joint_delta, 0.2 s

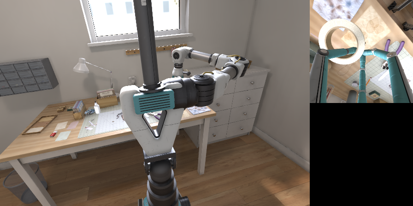R joints 100 62 -80 102 -92 95 116, 555 -272 176, 14 1 -99, -25 97 -2, 6, tips 0 -18 197, 3 5 197, -1 5 196. Torso joints 250. Base. Camera -435 63 617, 88 -14 -45, -19 -98 -8

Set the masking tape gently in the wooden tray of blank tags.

R500501500499500500499544t501547477i476467479m511467487 B499513500
